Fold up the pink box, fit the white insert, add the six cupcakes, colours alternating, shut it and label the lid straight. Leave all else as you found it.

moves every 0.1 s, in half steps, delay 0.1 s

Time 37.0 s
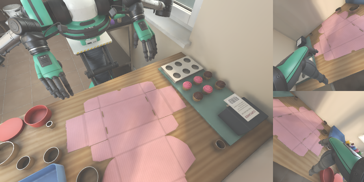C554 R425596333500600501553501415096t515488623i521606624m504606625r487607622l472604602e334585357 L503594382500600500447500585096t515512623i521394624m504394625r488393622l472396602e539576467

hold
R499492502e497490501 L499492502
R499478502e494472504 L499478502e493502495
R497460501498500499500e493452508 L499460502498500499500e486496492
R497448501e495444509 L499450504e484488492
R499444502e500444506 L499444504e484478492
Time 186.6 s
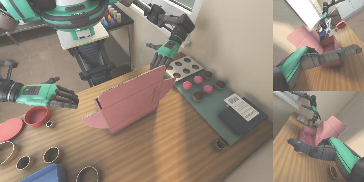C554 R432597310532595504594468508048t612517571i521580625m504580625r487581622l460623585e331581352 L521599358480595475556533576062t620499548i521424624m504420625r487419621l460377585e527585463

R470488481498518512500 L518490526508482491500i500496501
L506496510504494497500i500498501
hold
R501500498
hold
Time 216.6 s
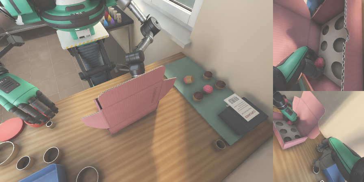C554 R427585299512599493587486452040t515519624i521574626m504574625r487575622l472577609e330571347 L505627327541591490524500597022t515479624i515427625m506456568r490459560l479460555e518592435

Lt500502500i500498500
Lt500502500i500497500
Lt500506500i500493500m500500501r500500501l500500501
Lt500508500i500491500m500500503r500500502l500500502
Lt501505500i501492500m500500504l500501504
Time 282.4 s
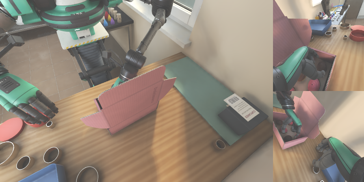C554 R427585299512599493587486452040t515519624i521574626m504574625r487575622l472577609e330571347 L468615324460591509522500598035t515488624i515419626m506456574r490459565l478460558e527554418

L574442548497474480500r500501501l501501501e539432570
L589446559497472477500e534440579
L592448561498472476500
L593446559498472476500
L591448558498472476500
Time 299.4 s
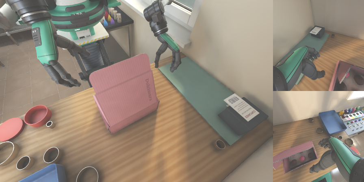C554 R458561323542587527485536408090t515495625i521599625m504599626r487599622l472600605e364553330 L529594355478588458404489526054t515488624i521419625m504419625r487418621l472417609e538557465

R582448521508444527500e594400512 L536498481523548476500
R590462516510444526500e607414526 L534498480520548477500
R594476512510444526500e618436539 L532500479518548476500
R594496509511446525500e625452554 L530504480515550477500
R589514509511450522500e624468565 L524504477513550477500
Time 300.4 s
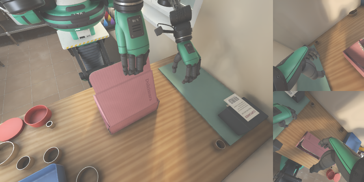C554 R494557332472583548541556428090t515495625i521599625m504599626r487599622l472600605e419525353 L543597344497600494458504591054t515488624i521419625m504419625r487418621l472417609e538556455

L498518467494552490500
L493522464492556493500
L492526461490560494500
L487526458489562496500
L481526457489560496500
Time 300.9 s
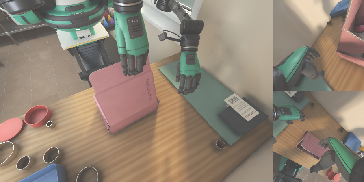C554 R494557332472583548541556428090t515495625i521599625m504599626r487599622l472600605e419525353 L542602334500599488508512599054t515488624i521419625m504419625r487418621l472417609e537560448

L472526457491558495500e481520439
L466526458493554496500e477516434
L462522461493548496500
L458522465495544497500
L446524465497544498500
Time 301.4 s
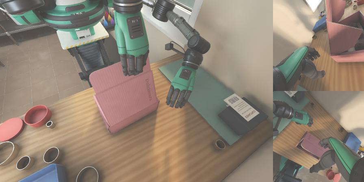C554 R494557332472583548541556428090t515495625i521599625m504599626r487599622l472600605e419525353 L534609323495598483553517583054t515488624i521419625m504419625r487418621l472417609e532565433

L436526462497544498500
L429528458497546496500
L431526459499544497500
L455516475498528499500
L484506491
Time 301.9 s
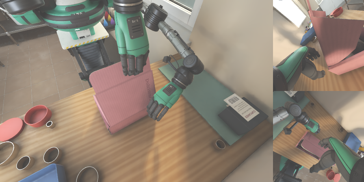C554 R494557332472583548541556428090t515495625i521599625m504599626r487599622l472600605e419525353 L517615313490598484581518556054t515488624i521419625m504419625r487418621l472417609e519567412

L502500501
hold
hold
hold
hold
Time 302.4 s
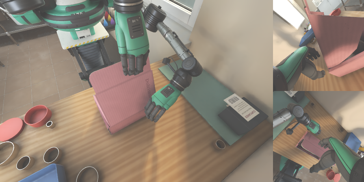C554 R494557332472583548541556428090t515495625i521599625m504599626r487599622l472600605e419525353 L517616313490598483582518555054t515488624i521419625m504419625r487418621l472417609e517566410

hold
R505524496503500502500 L484512496
R509548489507498504500 L470524492
R510552487507498504500 L470526492
R507540488505500503500 L483518497500498500500
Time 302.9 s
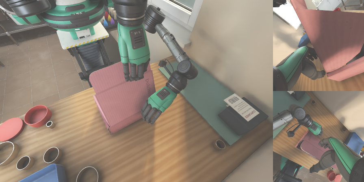C554 R495564330470581551541559430090t515495625i521599625m504599626r487599622l472600605e422527355 L512619311490598483582518555054t515488624i521419625m504419625r487418621l472417609e516568409

R507532492505500503500e545518555 L487512502
R505530496e537516544 L490512506
R501528503e490512481 L492514509
R496528503 L494514510
R491530509495500497500 L494510506
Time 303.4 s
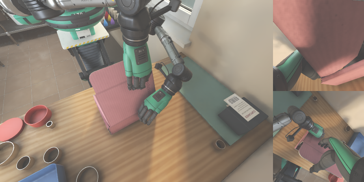C554 R496572329469579553540561432090t515495625i521599625m504599626r487599622l472600605e428532361 L510623313490598483581518555054t515488624i521419625m504419625r487418621l472417609e517571411

R486526522491500495500
R481526530486500492500 Lt501500500
R480528532484500488500t501506502
R481528530478500486500t501508502
R485526523473500483500t501511502e443508463 Lt502500500
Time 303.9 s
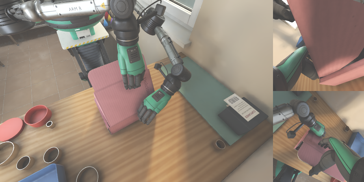C554 R492579335474586544543551426096t515486622i521599625m504599626r487599622l472600605e411534344 L509623313490598483581518555054t514488624i521419625m504419625r487418621l472417609e517572412

R488524518468500480500t501513503e450510470 Li500500501
R489526515468500480500t501514503e454506476 Lt503500500
R490530513467500481500t501514503e461500483
R493530508465500480500t501516503 Li501501500
R495534504466500479500t501517504
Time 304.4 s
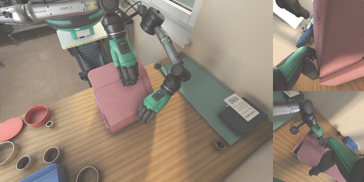C554 R489584340489598518550520416096t515488622i521599625m504599626r487599622l472600605e399535337 L509623313490598483581518555054t514488624i520418626m504419625r487418621l472417609e517572412

R498538499466500479500t501518504 Lt504500501
R499542497466502479500t501519504 Li501501500
R501542498467502481500 Lt504500501
R504550493469500482500e504510500
R510554483476500486500t501509502 Lt505499500
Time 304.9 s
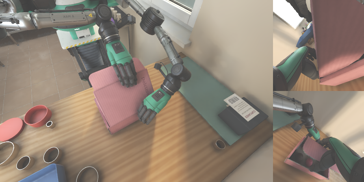C554 R489592341508599486550484415089t514498625i521602625m504602625r487600622l472600605e394536335 L509623313490598483581518555055t514489625i521419626m504419625r487418621l472417609e517571412

R513552477483500490500t502508501i500496501m500496500 Lt504500500i501501499
R510540483t502507502i500494502m500494501 Lt502496500i500503500m500501500
Rt502507501i500492502m500492501r500495501 Lt501491499i500505499m500502499
Rt501506501i500491502m500491501 Lt501490499i500504500m500502500
Rt501505501i500492502m500495501r500497501l500503498 Lt502494499i501502500
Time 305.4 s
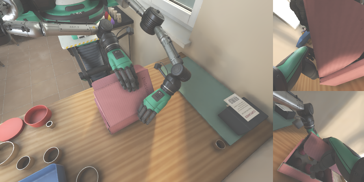C554 R491597338516595473549468419093t515497625i521604624m504604624r487603621l472601604e396538335 L509623313490598483581518555048t513484624i520422625m504420625r487418621l472417609e517571412

Rt500505501r500497501 Lt502500500i501499500m500499500
Lt501503501
Rm500496501l500501500 L500504500
Rt501505501 Lt502503500i501499500
hold
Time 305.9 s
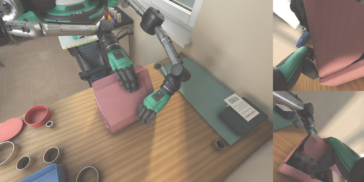C554 R491598338516595473549468419094t514496625i521605624m504605624r487604621l472605602e396538335 L509623313490598483581518555049t513484624i520421625m504420625r487418621l472417609e517571412

Rt501505501i500493502r500497501
Rt501505501r500498501
R502506497t501503501i500496502m500497501
R502486497t500501500i500499500m500499500r500499500l500499500 Lt501502501
R501464494t500500501i500500499m500501500r500501500l500501500
R502446497t500500501i500501500m500502500r500502500 Li500499500
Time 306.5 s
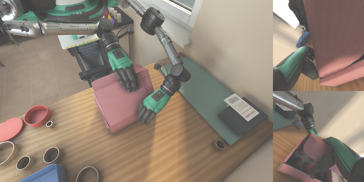C554 R491596337515596475549471418096t514494624i521604624m504605624r487603621l472604602e396538335 L509623313490598483581518555051t514486624i521420625m504420625r487418621l472417609e517572412

R500438500502502501500t500499500i500504500m500503500r500503500e495470502
R498432503t500498500i500503500m500503500r500503500e495462504 Le505496503
R496428507t501494498i500502499m500501500r500503500e491462504
R495422509i500501500r500501500l500499501e491464504
R493436508t501497499i500499500m500499500e493472505 Lt501501500
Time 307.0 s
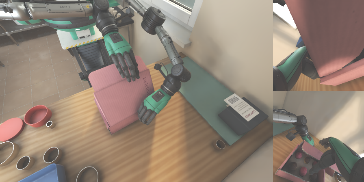C554 R490579338514596476549472417096t515489623i521608623m504608625r487608621l471606601e394530335 L509624313490598483581518555052t514487625i521420625m504420625r487418621l472417609e518571412

R495462504m500499501r500499500 Li500499501m500499501
R499488502i500499501m500499501
hold
hold
hold
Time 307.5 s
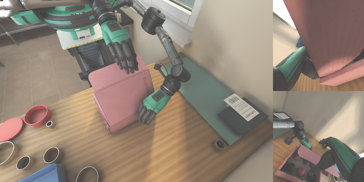C554 R490572339514596476549472417096t515488623i521606624m504607625r487607621l472605602e392526336 L509624313490598483581518555054t515487625i521419626m504419626r487418621l472417609e518571412

hold
R501500498
hold
R500500500 Lt500501499
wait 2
R500500500500502500500
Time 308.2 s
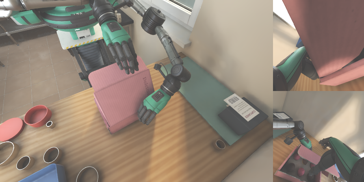C554 R490572339514596476549472417096t515487623i521606624m504607625r487607621l472605602e393526336 L509624313490598483581518555054t515488624i521419626m504419626r487418621l472417609e518571412

hold
hold
Lt501500501
hold
hold
hold
hold
Lt500499500
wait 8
Lt500499499
hold
hold
hold
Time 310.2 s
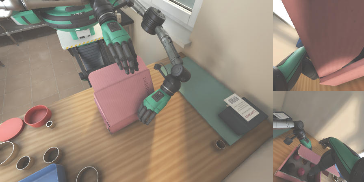C554 R490572339514596476548472417096t515487623i521606624m504607625r487607621l472605602e393526336 L509624313490598483581518555053t515487624i521419626m504419626r487418621l472417609e518571412

hold
R499506502511500509500t500507502i500493502m500495500r500494500l500496502 L498500503
R496514503523500515500 L499500506500498500500t500501501
R496520503530500519500i500495501m500495500r500494500
R497520501531500518500t500503501m500501500l500498501 Lt501501501
R496520503531498518500t500510502i500496501m500499500 Li500500499
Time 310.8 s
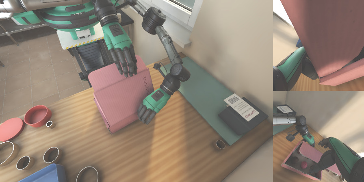C554 R489576340504600492550491414092t515494625i521599626m504601625r487600621l472601604e393528336 L509624314490598483581518556054t515488625i521419626m504419626r487418621l472417609e518572414

R496518503531498518500t500501500i500499500l501500500 Lt501500500
R496520503530500519500t500508501i500496501m500496500l500500501
R499520502527500517500t500515501i500492501m500494500e516510504
R505518491t500510501i500494501m500497500r500496500l500495502
R511516481502500501500t500489498i500505499m500501500r500500501l500499500
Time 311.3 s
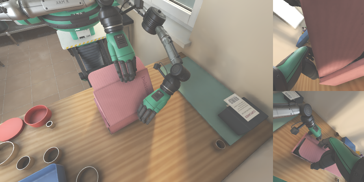C554 R488581342489598519550522416076t515505626i521594627m504597625r487599621l472599605e396533336 L509624314490598483581518556054t515488625i521419625m504419626r487418621l472417609e518571414

R505528487486500492500t500488498i500508499r500501500l500502499
R496540503474500485500t500491498i500507498
R492542514468500480500i500501499l499504498 Li501500501
R491540516466500479500t500502500r500499500l499501499
R494540510466500479500t500511502i500497501m500498500r500495500l500498501
